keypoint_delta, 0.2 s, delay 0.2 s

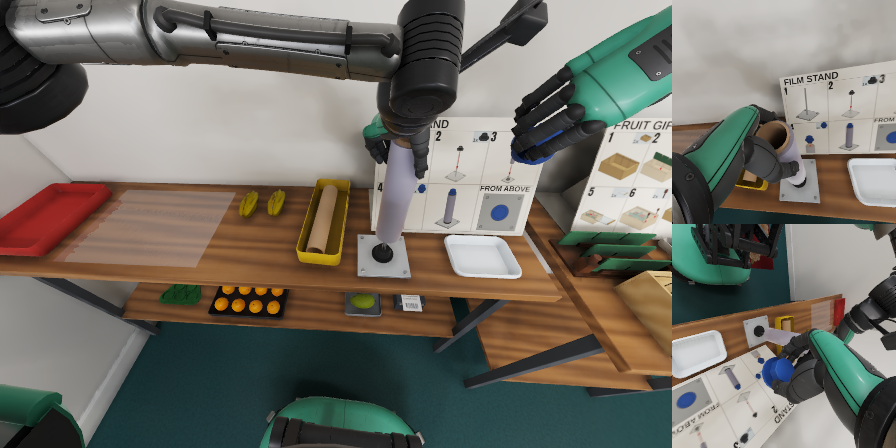R 284 153 287, 9 81 58, -87 35 -36, 33, tips 14 24 124, 22 72 126, 4 73 125, -12 65 122, -28 67 110. L 124 217 339, 37 92 13, 30 2 -96, 47, tips 15 -16 124, 21 -75 125, 4 -80 126, -13 -77 121, -27 -75 109. Base. Head 6 39. Camera 503, -1 74 67, 100 2 0

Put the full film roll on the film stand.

R500500500487505494513494504t503531490i499480494m501488496l500500500 L500541499495499515504499485t500473494i499511498m501511498r501506499l500500500 B500500500
